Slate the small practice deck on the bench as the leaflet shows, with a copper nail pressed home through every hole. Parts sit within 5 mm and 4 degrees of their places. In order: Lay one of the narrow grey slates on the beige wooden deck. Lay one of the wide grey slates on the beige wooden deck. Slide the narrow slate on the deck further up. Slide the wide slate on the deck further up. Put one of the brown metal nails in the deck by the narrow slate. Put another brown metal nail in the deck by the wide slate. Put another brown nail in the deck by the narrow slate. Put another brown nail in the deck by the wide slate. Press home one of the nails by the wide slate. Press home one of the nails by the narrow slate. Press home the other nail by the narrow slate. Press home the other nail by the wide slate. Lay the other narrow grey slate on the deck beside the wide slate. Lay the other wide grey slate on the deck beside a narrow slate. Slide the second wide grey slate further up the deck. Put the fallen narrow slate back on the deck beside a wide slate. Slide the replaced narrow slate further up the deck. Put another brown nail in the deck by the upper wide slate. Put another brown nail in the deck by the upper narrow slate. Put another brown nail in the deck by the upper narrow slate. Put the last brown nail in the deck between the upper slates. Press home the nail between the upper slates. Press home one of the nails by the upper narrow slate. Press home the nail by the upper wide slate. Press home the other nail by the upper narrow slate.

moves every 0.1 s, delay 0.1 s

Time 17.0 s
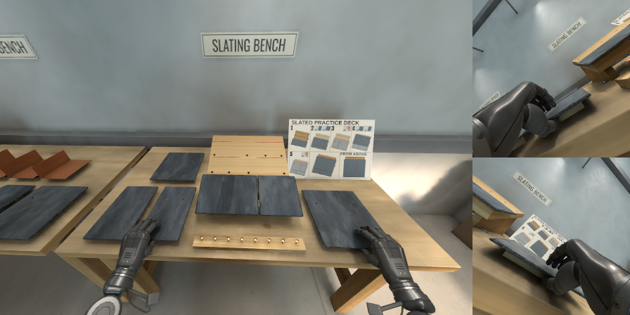C534 R603629322503554584502416554023t515525625i521562626m504564625r488565622l472566609e637566231 L429629329503554584498584446024t515475625i521436626m504436625r488436622l472434609e375599222 E503528

Ri500494500m500495500r500495500l500494500 Li500506500m500505500r500505500l500506500
Ri500494500m500495500r500495500l500494500 Li500506500m500505500r500505500l500506500
Ri500493500m500495500r500495500l500494500 Li500506500m500505500r500505500l500506500
Ri500494500m500494500r500494500l500494500 Li500506500m500505500r500505500l500506500
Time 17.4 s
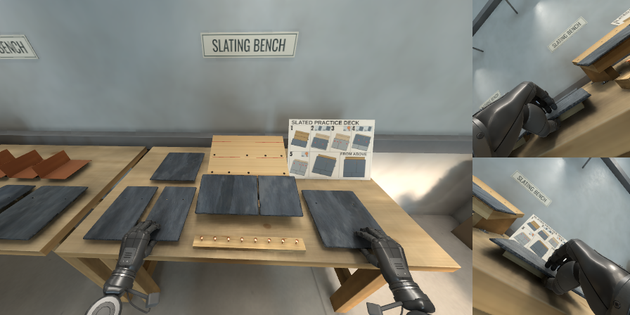C534 R603629322503554584502416554016t515525625i521555626m504557626r488558622l472558610e637566231 L429629329503554584498584446017t515475625i521444626m504443626r488442622l472442610e375599222 E503528

Ri500498499m500494500r500494500 Li500506500m500506500r500505500l501505500
Rt500508499i500494498m500499499r500493500l501495500 Lt500492498i500503498m500501499r500507500l501505500
Rt502525493i499487495m500496497r500493500l501495500 Lt502475493i499510495m500504497
Rt504540485i498480491m501492495 Lt504461485i498517491m500508495
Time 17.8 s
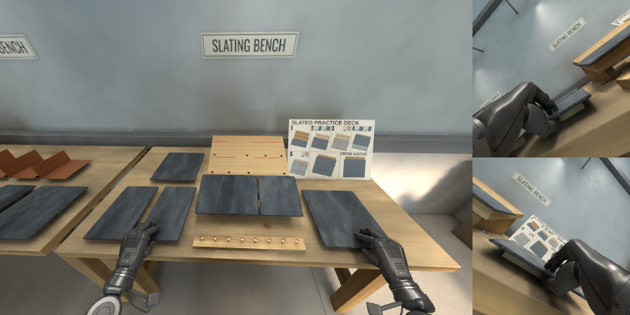C534 R603629322503554584502416554014t515524625i521552626m504554626r487551622l472552610e637566231 L429629329503554584498584446014t515475625i521446626m504445626r487448622l473448610e375599222 E503528

Rt505545479i497477488m501491494r501492496 Lt505458481i498521489m501511494r501508496
R500502500498500500500t505540481i497476487m501490494r502489495 Lt504465484i496522489m501513493r502510495
R500504501t504532485i497473486m500487493r503487493 Lt503468485r502511494
Rm500487494 Li496523488
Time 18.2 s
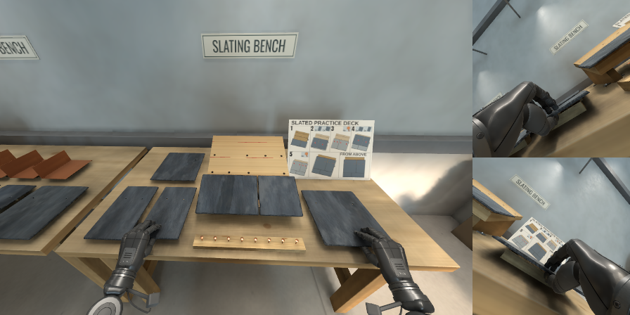C534 R603628322504550586501414550005t516535622i522554627m505555625r486553624l473549610e637567232 L430627329503551586497586449004t516465622i522446625m504445625r487447623l473449610e375600222 E503528

Lt504469486m501514493
R500504501
R500494501 L498497500
R500481501496501501500 L497487500495499499500
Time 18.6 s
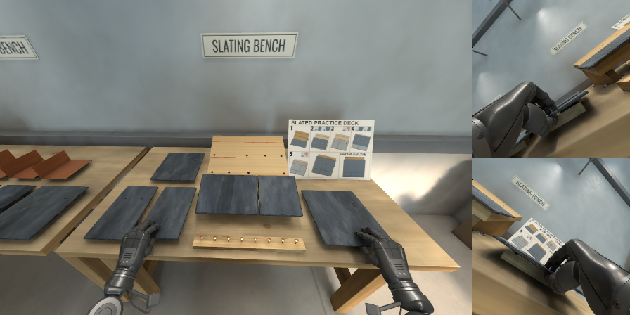C534 R603627322504550587501413550005t516535622i521554626m504555625r487552623l473549610e637567232 L430627329503550586497586450004t515465622i520447625m502445625r487448622l473449610e375600222 E503528

R501472503499501501500 L498479502498499499500e489483506
R501468505504500501500 L498475503501499499500
R501466508509500501500t503531486m500493496r501492495 L499473505505499498500
R500465509513500500500t503533485i498480489m500496498r501493496 L499472506509499498500
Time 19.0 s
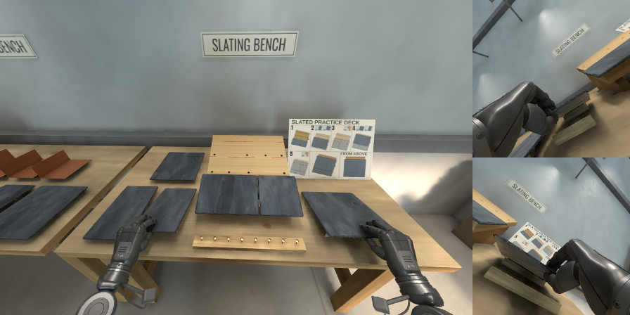C534 R603614324503544590501410544000t516534623i521548625m504549623r488548621l473549610e638563226 L429616330504547588497588453000t515465623i520451624m502450623r487451621l473449610e372594223 E503528

R500466510514500500500 L500472507511500499500t504469485i499518490m503508495
R500466510514501500500l500499499 L500473509512500499500
R500462506513501500500l501498499 L499472509512499499500m502507496
R499459502511500500500r502492495l502496498 L499472507511499499500r502508496l500502499
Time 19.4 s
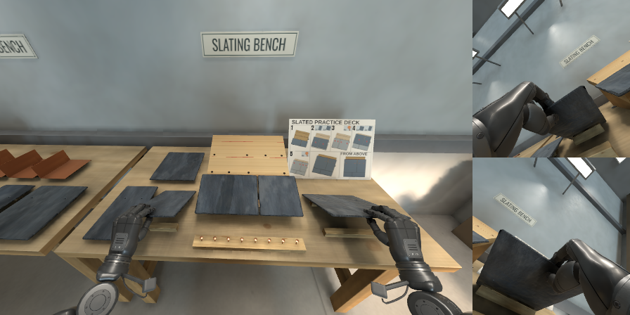C534 R603602328504528596501404528000t515534623i521548625m504549623r488548621l472551610e637563227 L429606333504534594498594466000t515464622i521451624m506450623r487451621l473449610e373596224 E503528

R497456499509500500500 L500469504510500499500e500500507
R494453499509500499500t503533484m501497498r501494497l501497499 L500466502509500499500
R490450500508499499500r500496497 L501465501507500500500t502471486i498520489
R487448500507499499500 L502464501507500500500
